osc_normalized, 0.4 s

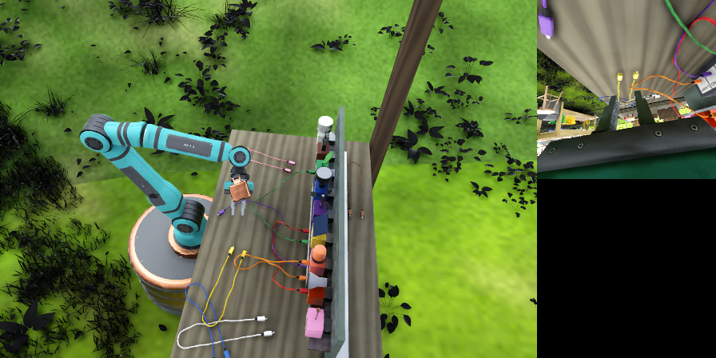R 363 -114 946, 13 -67 -73, 98 17 1, 28. Base. Camera 662 -924 2198, -14 62 -77, 97 23 2

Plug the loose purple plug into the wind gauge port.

[-0.322, 0.219, -0.080, -0.127, 0.018, -0.648, 0.49, 0.000, 0.000, 0.000]
